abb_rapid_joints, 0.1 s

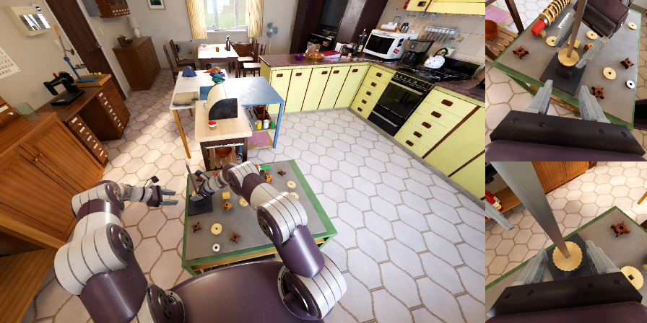R joints -22 55 31 59 -88 -30 -127, 571 134 130, 30 65 -70, 91 -41 0, 74. L joints 26 48 40 51 -128 -63 -134, 539 243 159, 19 -69 -69, -96 -27 0, 52. Torso joints 759. Base. Camera 24 -13 877, 69 -14 -71, -19 -98 0
T_ROB_R: MoveAbsJ [-21.7,55.4,30.5,58.9,-87.6,-29.8,-126.7], vmax, fine, tool0;
T_ROB_R: g_MoveTo 73.5;
T_ROB_L: MoveAbsJ [25.6,47.8,40.4,51.2,-127.6,-63.4,-134.1], vmax, fine, tool0;
T_ROB_L: g_MoveTo 51.6;
Set_torso [758.7];
Set_base [0.0,0.0,0.0];

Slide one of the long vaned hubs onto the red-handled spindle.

T_ROB_R: MoveAbsJ [-21.0,53.6,32.1,60.0,-86.8,-30.3,-128.3], vmax, fine, tool0;
T_ROB_L: MoveAbsJ [23.5,40.9,46.5,57.5,-122.4,-58.1,-137.5], vmax, fine, tool0;
T_ROB_L: g_MoveTo 55.1;
Set_base [0.1,0.0,0.0];
